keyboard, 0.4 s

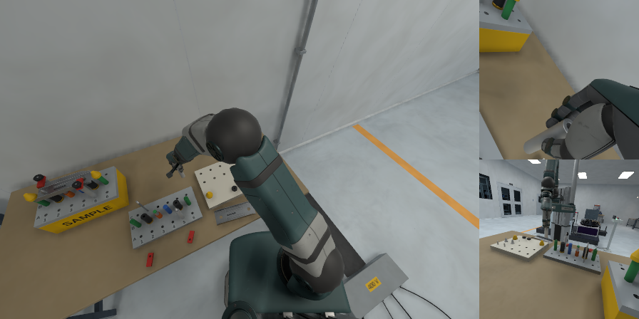R -285 690 451, 0 100 0, -74 0 68, 12, tips 15 32 124, 24 59 125, 6 59 125. Base. Head 0 54. Camera 898, 0 81 59, 100 0 0

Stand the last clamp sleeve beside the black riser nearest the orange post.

> a75 r14 s54 q8 x12
